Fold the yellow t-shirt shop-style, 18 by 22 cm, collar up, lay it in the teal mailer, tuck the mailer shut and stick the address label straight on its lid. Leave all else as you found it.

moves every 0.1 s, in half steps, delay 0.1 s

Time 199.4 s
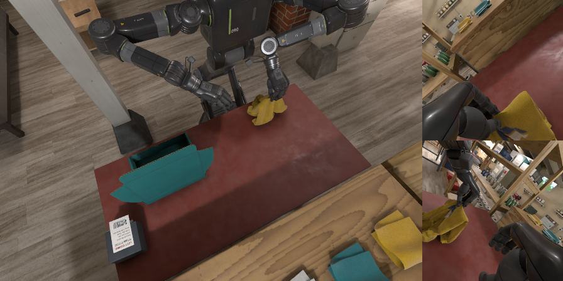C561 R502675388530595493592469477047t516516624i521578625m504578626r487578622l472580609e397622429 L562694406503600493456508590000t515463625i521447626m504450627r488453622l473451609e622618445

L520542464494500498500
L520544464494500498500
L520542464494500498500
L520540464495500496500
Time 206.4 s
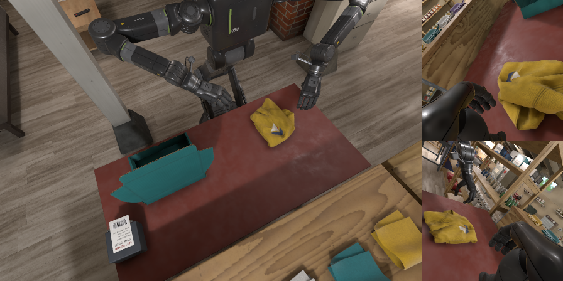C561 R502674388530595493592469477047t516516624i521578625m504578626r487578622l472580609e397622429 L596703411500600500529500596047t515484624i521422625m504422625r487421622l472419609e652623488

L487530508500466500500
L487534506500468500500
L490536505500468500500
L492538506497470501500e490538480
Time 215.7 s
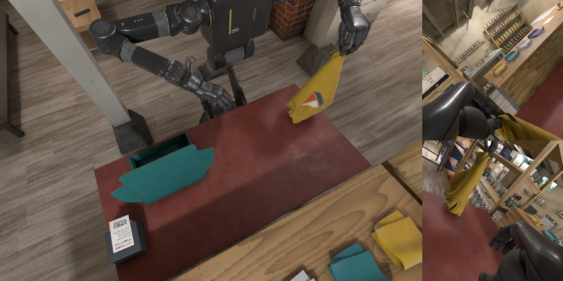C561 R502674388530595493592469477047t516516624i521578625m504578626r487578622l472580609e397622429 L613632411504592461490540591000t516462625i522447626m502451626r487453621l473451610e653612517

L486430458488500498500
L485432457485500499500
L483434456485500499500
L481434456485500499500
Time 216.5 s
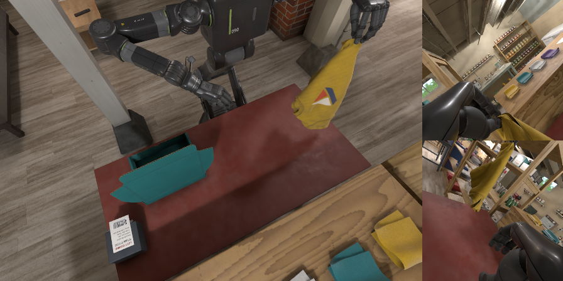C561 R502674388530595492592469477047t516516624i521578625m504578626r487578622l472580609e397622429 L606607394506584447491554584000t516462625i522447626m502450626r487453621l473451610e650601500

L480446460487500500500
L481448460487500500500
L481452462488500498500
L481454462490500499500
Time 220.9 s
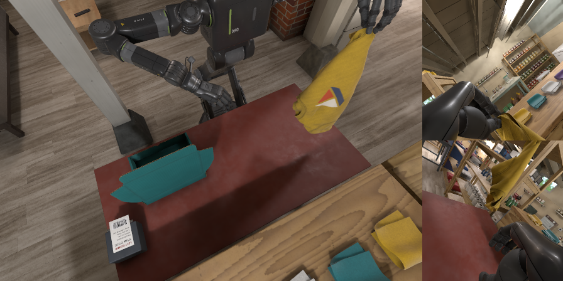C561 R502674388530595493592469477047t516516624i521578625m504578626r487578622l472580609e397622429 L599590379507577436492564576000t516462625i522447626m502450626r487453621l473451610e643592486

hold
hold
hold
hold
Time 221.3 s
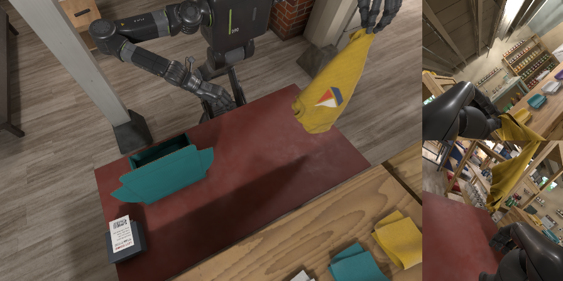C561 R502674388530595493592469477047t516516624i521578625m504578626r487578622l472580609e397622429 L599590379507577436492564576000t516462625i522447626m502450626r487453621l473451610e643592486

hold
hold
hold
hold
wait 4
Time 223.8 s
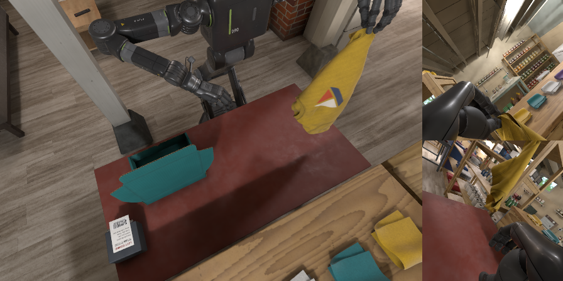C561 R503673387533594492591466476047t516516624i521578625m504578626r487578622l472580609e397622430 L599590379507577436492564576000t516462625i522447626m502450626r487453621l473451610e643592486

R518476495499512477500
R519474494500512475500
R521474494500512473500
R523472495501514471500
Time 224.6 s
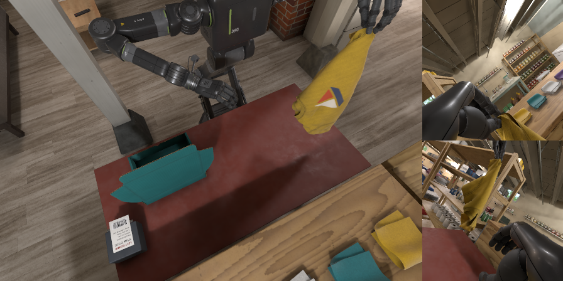C561 R511663384561577484569438462047t516516624i521578625m504578626r487578622l472580609e396625431 L599590379507577436492564576000t516462625i522447626m502450626r487453621l473451610e643592486

R523472495499514470500
R523474495500514473500
R522478497500512475500
R520478496499510477500
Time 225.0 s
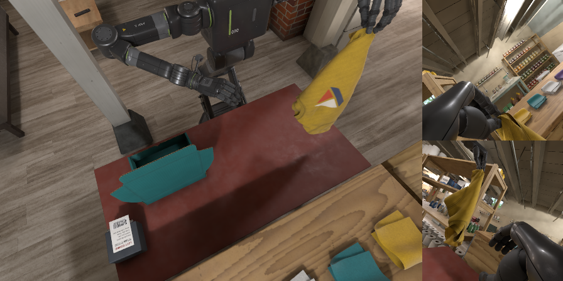C561 R516658383573565478552427456047t516516624i521578625m504578626r487578622l472580609e397628429 L599590379507577436492564576000t516462625i522447626m502450626r487453621l473451610e643593486

R518480497499510479500
R513486498501508485500
R506494500
hold
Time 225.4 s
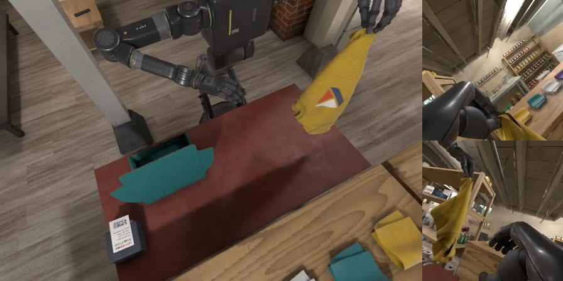C561 R518655382579555473540421453047t516516624i521578625m504578626r487578622l472580609e399629426 L599590379507577436492564576000t516462625i522447626m502450626r487453621l473451610e643593486

hold
L497500510503508499500
L493500515504516499500
L491502520505522497500
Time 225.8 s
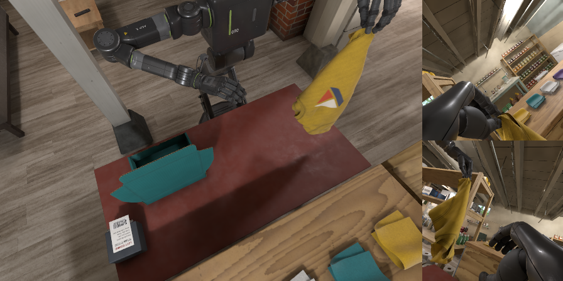C561 R518655382579555473540421453047t516516624i521578625m504578626r487578622l472580609e399629426 L598590380504578437496563578000t516462625i522447626m502450626r487453621l473451610e644593487

L491502520505522497500
L489504520507522498500
L488502517507522498500e506500515
L488504517507524498500
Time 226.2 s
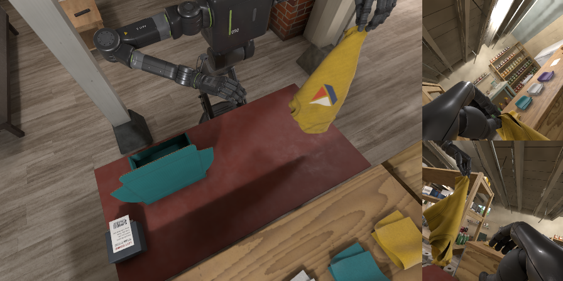C561 R518655382579555473540421453047t516516624i521578625m504578626r487578622l472580609e399629426 L595591384497580440508560580000t516462625i522447626m502450626r487453621l473451610e645595490

L486504518507524498500
L487508519507526498500
L487506519507526498500
L488506517509528499500
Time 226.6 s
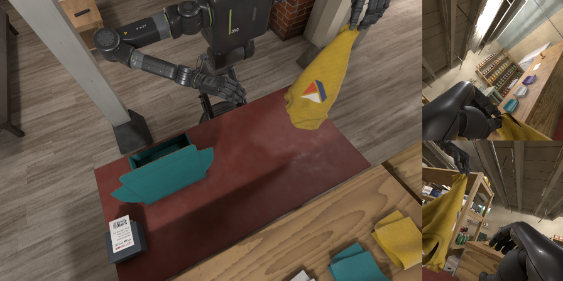C561 R518655382579555473540421453047t516516624i521578625m504578626r487578622l472580609e399629426 L592592388489583445523556580000t516462625i522447626m502451626r487453621l473451610e647597492

L484506516509528499500
L484508518509528499500
L482510517509528497500
L484510518509530497500
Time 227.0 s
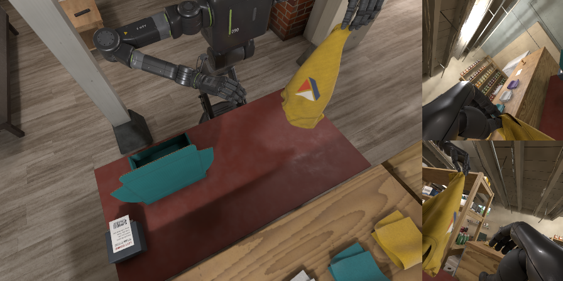C561 R519655382579555473540421453047t516516624i521578625m504578626r487578622l472580609e399629426 L589594391481586453538551578000t516462625i522447626m502451626r487453621l473451610e647600490

L482510515509532497500
L484512516509530499500
L483512513509530497500
L483512513508530496500e496508480
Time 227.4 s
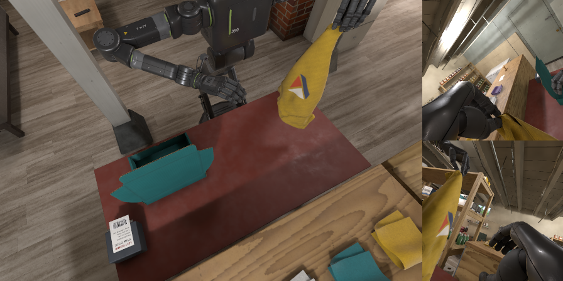C561 R519655382579555473540421453047t516516624i521578625m504578626r487578622l472580609e399629426 L585597394474589463554545571000t517462625i522447626m502451626r487453621l473451610e647603486

L483512513508530496500
L485512514505530497500
L483512513505530497500
L484514511503530497500
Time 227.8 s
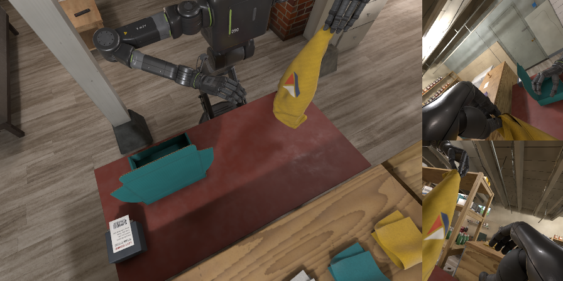C561 R518655382579555473540421453047t516516624i521578625m504578626r487578622l472580609e399629426 L581599397469591472568541560000t517462625i522447626m502451626r487453621l473451610e646605481

L484516510503530497500
L484516510503528497500
L484514510503528497500
L484514510501526496500
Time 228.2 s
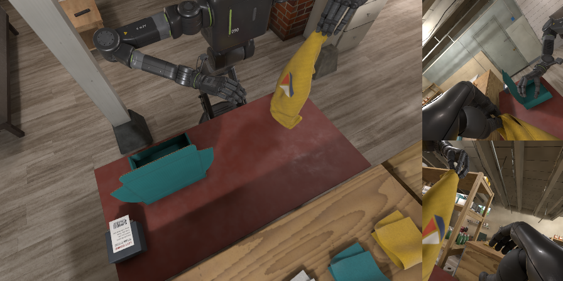C561 R518655382579555473540421453047t516516624i521578625m504578626r487578622l472580609e399629426 L578603399467592480579539547000t517462625i522447626m502451626r487453621l473451610e645608476

L485516508501526496500
L485516506503524497500
L487514506503524499500e488504477
L487514506503524499500
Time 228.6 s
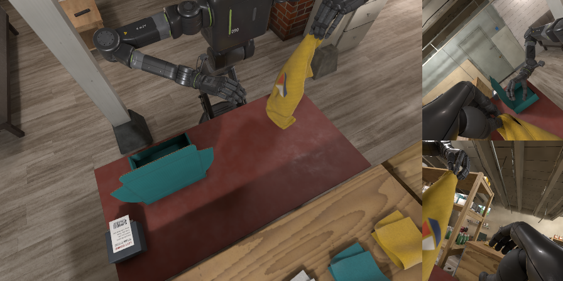C561 R518655382579555473540421453047t516516624i521578625m504578626r487578622l472580609e399629426 L575605400466593486586536535000t517462625i522447626m502451626r487453621l473451610e643609472

L487516506501524498500
L485516506501522496500
L488514504501520496500
L492508504501514498500m503512494
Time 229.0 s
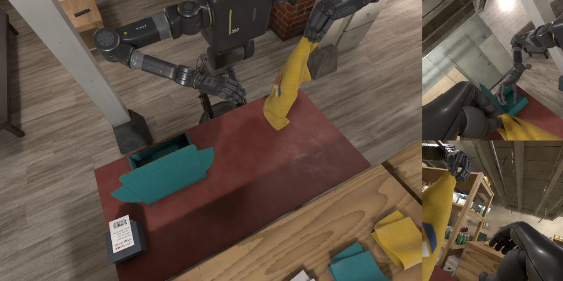C561 R518655382579555473540421453047t516516624i521578625m504578626r487578622l472580609e399629426 L572609401467594492592534521000t517462625i522447626m502451626r487453621l473451610e640611466

hold
hold
hold
hold
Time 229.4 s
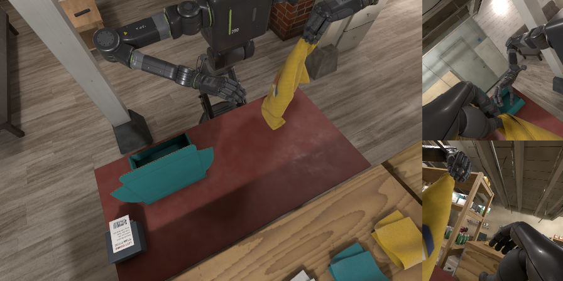C561 R518655382579555473540421453047t516516624i521578625m504578626r487578622l472580609e399629426 L571610401466594493592534518000t518462625i522447626m507451626r487453621l473451610e640611465

hold
L501496503
hold
hold
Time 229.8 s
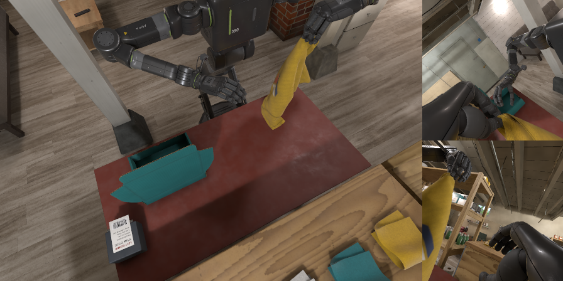C561 R518655382579555473540421453047t516516624i521578625m504578626r487578622l472580609e399629426 L571609401466594493592534518000t518462625i522447626m507451626r487453621l473451610e640611465

hold
hold
hold
hold
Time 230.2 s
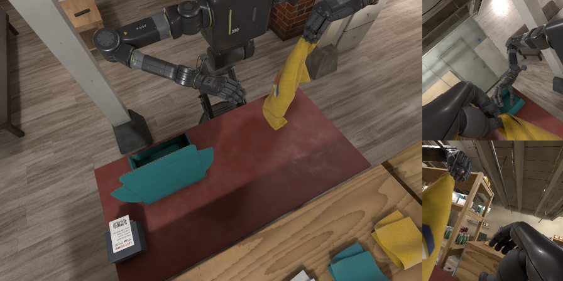C561 R518655382579555473540421453047t516516624i521578625m504578626r487578622l472580609e399629426 L571609401466594493592534518000t518462625i522447626m507451626r487453621l473451610e640611465

hold
hold
hold
hold
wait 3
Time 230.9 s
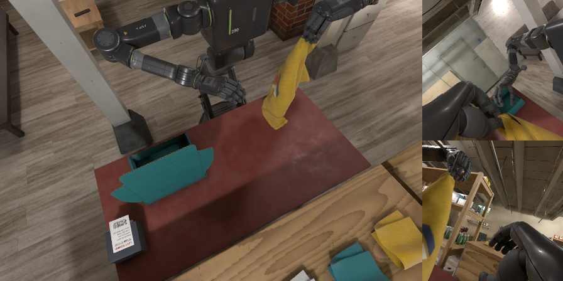C561 R518655382579555473540421453047t516516624i521578625m504578626r487578622l472580609e399629426 L571609401466594493592534518000t518462625i522447626m507451626r487453621l473451610e640611465

hold
hold
hold
hold
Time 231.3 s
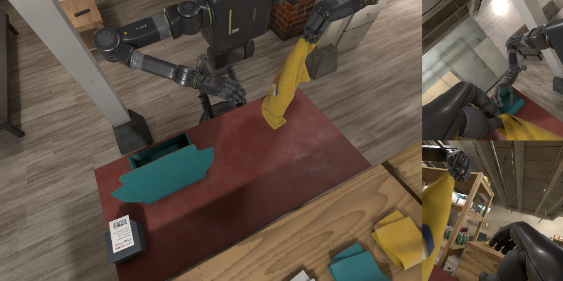C561 R518655382579555473540421453047t516516624i521578625m504578626r487578622l472580609e399629426 L571609401466594493592534518000t518462625i522447626m507451626r487453621l473451610e640611465

hold
hold
hold
hold
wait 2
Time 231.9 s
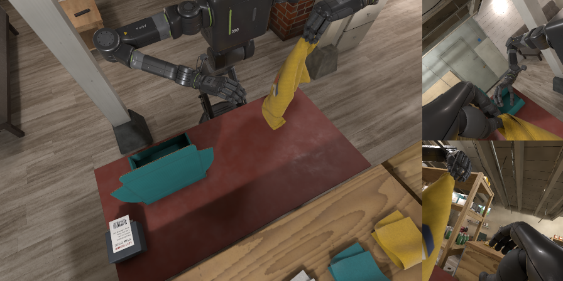C561 R518655382579555473540421453047t516516624i521578625m504578626r487578622l472580609e399629426 L571609401466594493592534518000t518462625i522447626m507451626r487453621l473451610e640611465

hold
hold
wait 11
Re501494498
hold
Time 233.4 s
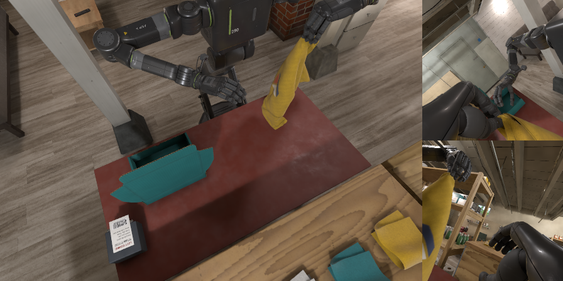C561 R518655382579555473540421453047t516516624i521578625m504578626r487578622l472580609e399628426 L571609401466594493592534518000t518462625i522447626m507451626r487453621l473451610e640611465

Re501496498
hold
hold
hold
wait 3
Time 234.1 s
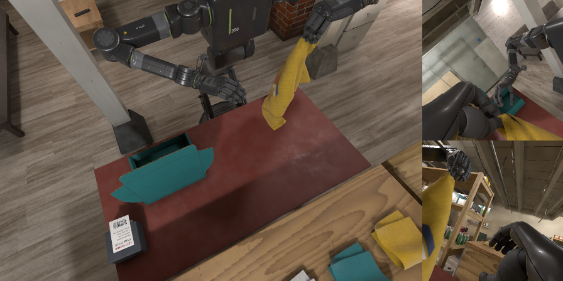C561 R518655382579555473540421453047t516516624i521578625m504578626r487578622l472580609e399628426 L571609401466594493592534518000t518462625i522447626m507451626r487453621l473451610e640611466

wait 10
L502502501
R500500500500498506500 L506518494500496500500
R500504500503498511500 L511538485500492500500
R498504499503498516500 L515552480500490500500
R500504500503498516500 L516554476500490500500
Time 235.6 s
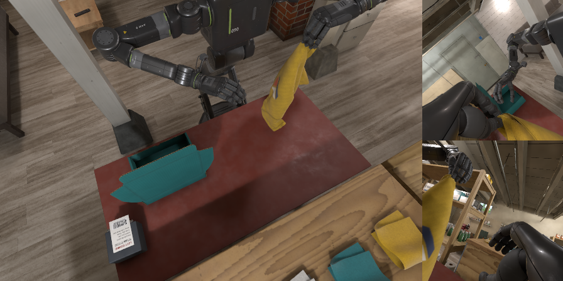C561 R518656382576560475545424453047t516516624i521578625m504578626r487578622l472580609e398628426 L573615399467594492591534522000t518462625i522447626m507451626r487453621l473451610e641614466

R498506499503498518500 L516554476500490500500
R498506499505498518500 L517554474500488500500
R498506499505498518500e499498502 L519556473501486498500e508520509
R498506499505498518500 L521556473501484498500
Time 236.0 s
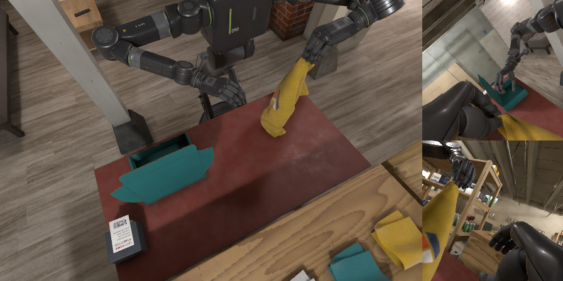C561 R517657381568569478554431451047t516516624i521578625m504578626r487578622l472580609e398627427 L575626393468594490590534529000t518462625i522447626m507451626r487453621l473451610e642619467

R499508497504496520500 L526556473501482498500
R499508497504496520500 L530558472501482498500
R501510498505498523500 L533564471501482498500
R499510497506498525500 L535566469501482498500
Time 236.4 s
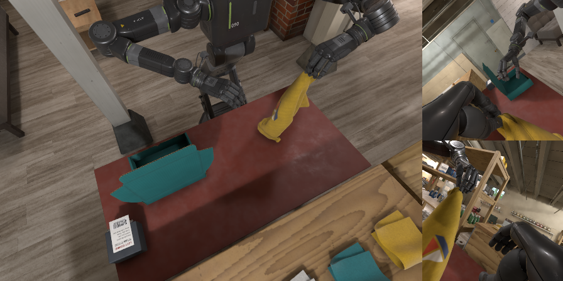C561 R516660381561577480562438452047t516516624i521578625m504578626r487578622l472580609e400619424 L581638387470595487586532539000t518462625i522447626m507451627r487453621l473451610e643620470

R499508497508498528500 L535566469499480497500
R499508497509498530500 L533566469501480498500
R501508498510498535500e558344437 L531568468501476496500e506562494
R501504496512496540500 L533560464501474496500e507556492
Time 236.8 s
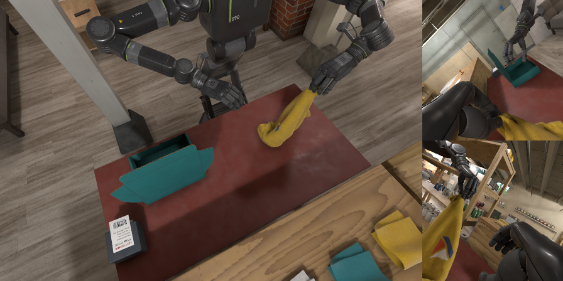C561 R515662380556581481566443452047t516516624i521578625m504578626r487578622l472580609e401615422 L587650381474595484581531550000t518462625i522447626m507451627r487453621l473451610e643624471

R501504496515496545500 L533568464501472496500e511548493
R502506494516496554500 L533562463501472498500e517522493
R500510494518494561500 L531566462503470499500e516522490
R501508492520494568500 L531564462503470497500e515522486
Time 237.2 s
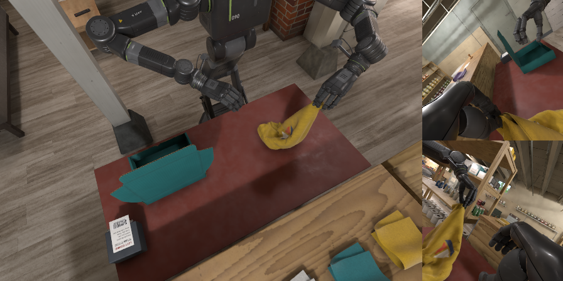C561 R515664380554581480568443453047t516516624i521578625m504578626r487578622l472580609e401615422 L594664373478596481570529565000t518462625i522447626m507451627r487453621l473451610e642631471

R501506492525494571500 L531564462501472496500e514522483
R501510492527494578500 L531562462501472496500e514520482
R496508488527492585500 L531564464501472496500e515520480
R482506486525494590500 L531560464503472497500e514520477
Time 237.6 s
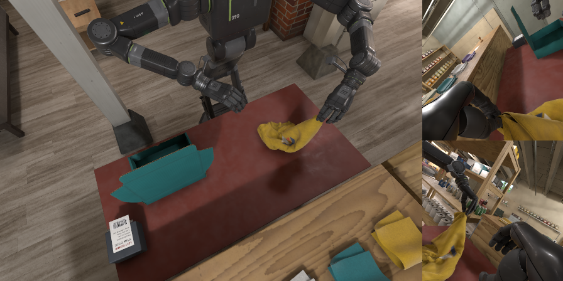C561 R518667380553583483570446454047t516516624i521578625m504578626r487578622l472580609e404614417 L600677365484597479557526578000t518462625i522447626m507451627r487453621l473451610e639634468

R471502486526496595500 L530558466503474497500e513518475
R468498489528498595500 L530556468505474497500e513516473
R472496497530498594500 L525554468505474497500e512516470
R476496503532496595500 L525554470505474497500e510516470
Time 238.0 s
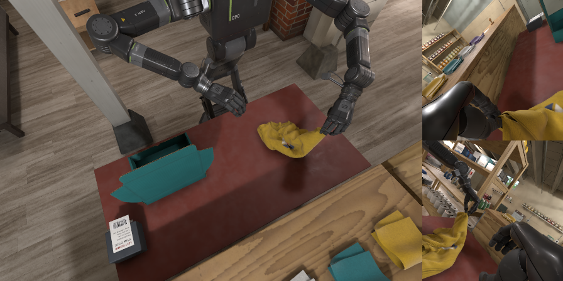C561 R517669378547586482574450455047t516516624i521578625m504578626r487578622l472580609e406609414 L605688359489597480543523587000t518462625i522447626m507450627r487453621l473451610e636635464

R479496501534496595500 L525552470503474497500e511518468
L526550471503476497500e511518468
L526550471505476497500e509520465
L524548472505476497500e507520465
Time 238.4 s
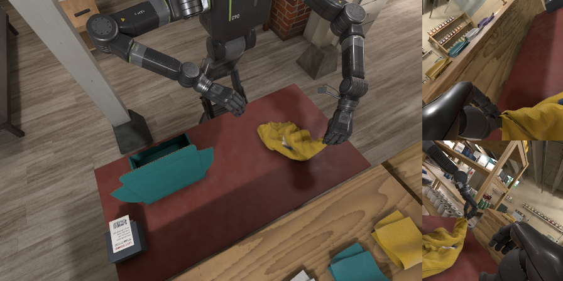C561 R517669378547586482574450455047t516516624i521578625m504578626r487578622l472580609e406609414 L610698353494598481528520594000t518462625i522447626m507450627r487453621l473451610e631637459

L524548472505478497500e507522465
L521544473504480499500e509524465
L514530482503486499500e519520475
Le534514486
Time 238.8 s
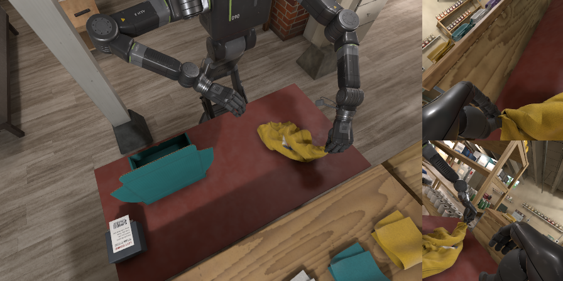C561 R517669378547586482574450455047t516516624i521578625m504578626r487578622l472580609e406609414 L614707348497598482516518597000t518462625i522447626m507450627r487453621l473451610e625640454

Le544508493
Le544508493
Le544510493
Le544510493
Le544510493
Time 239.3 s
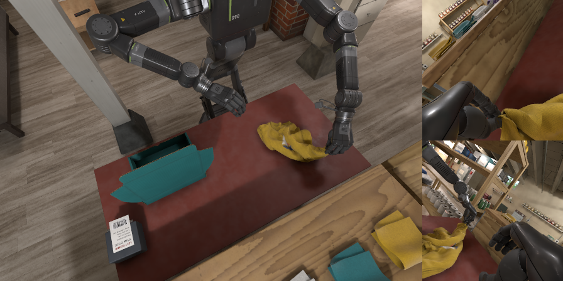C561 R517669378547586482574450455047t516516624i521578625m504578626r487578622l472580609e406609414 L614707348498598482515518597000t518462625i522447626m507450627r487453621l473451610e625640454

Le544510493
R501498503500500500500 L503494499
hold
L500494500502500501500
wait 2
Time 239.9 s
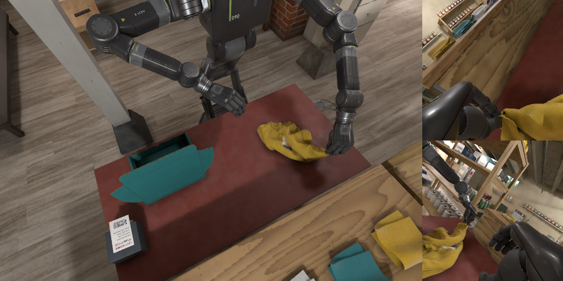C561 R517669378547586482574450455047t516516624i521578625m504578626r487578622l472580609e406609414 L614707348498599483515517597000t518462625i522447626m507450627r487453621l473451610e624640453

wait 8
R503496505
R506496508500496500500
R513494517503490499500
R522494524503486497500
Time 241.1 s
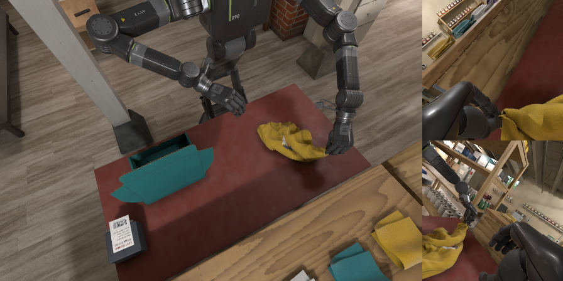C561 R517669379547586483575450456047t516516624i521578625m504578626r487578622l472580609e407608413 L614706348497599483515517597000t518462625i522447626m507450627r487453621l473451610e624640453

R527496534506480496500
R532498544509476497500e518494478
R534500555513470500500e524490472
R536506564516464503500e530490468
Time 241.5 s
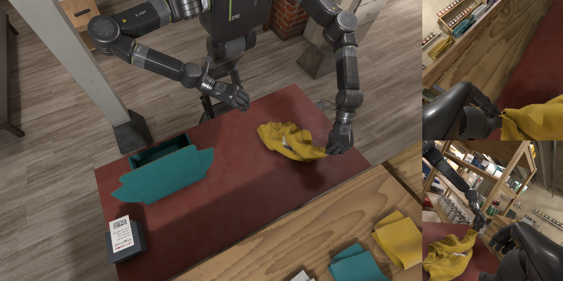C561 R523669386551586493579451464047t516516624i521578625m504578626r487578622l472580609e410607409 L614706348497599483515517597000t518462625i522447626m507450627r487453621l473451610e624640453

R531514573518460508500e532498466
R524522580521460513500e535504463
R518530581521460519500e538508462
R509538581520460528500e543512459
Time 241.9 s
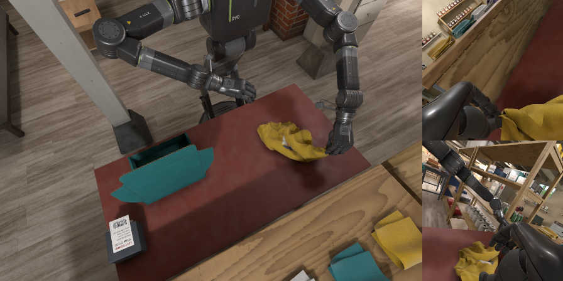C561 R528672400544588516589459480047t516516624i521578625m504578626r487578622l472580609e417607402 L614707348497599483515517597000t518462625i522447626m507450627r487453621l473451610e624640453

R502550577520462536500e550520457
R495556568515468543500e552524458 L501498503
R491558554510476547500e553530461
R490560537501486549500e554534463 Le496496499
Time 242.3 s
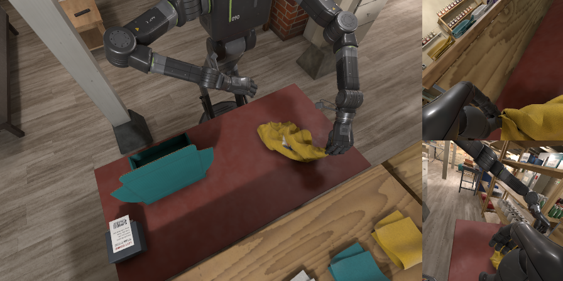C561 R527681413520592534598480497047t516516624i521578625m504578626r487578622l472580609e424610396 L614707348497599483515517597000t518462625i522447626m507450627r487453621l473451610e625640454

R494562519495494549500e557542466
R502556501488504544500e558544471
R511556487481514540500e559552475
R523548476474524534500e557558481
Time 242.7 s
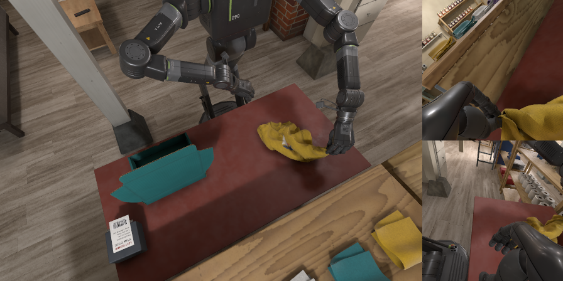C561 R525694417485594531599515502047t515516624i521578625m504578626r487578622l472580609e437620389 L614707348497599483515517597000t518462625i522447626m507450627r487453621l473451610e624640453

R533536469470534526500e555558486
R544528462469540517500e554560490
R550518457468546508500e550560495
R554510457469550498500e546558500
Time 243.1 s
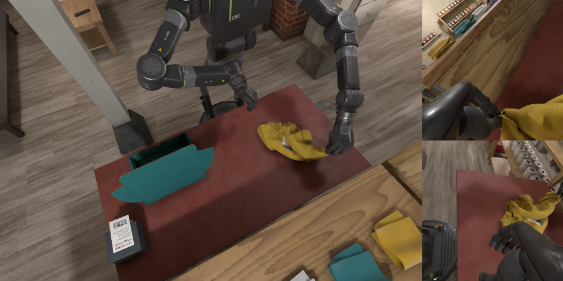C561 R531702409475595519593529476047t515516624i521578625m504578626r487578622l472580609e447631387 L615706348497599483515517597000t518462625i522447626m507450627r487453621l473451610e624640453

R554500459471552493500e541556505
R551494460475550487500e537552508
R548488463478548484500e533548509
R540486467482544484500e529542509
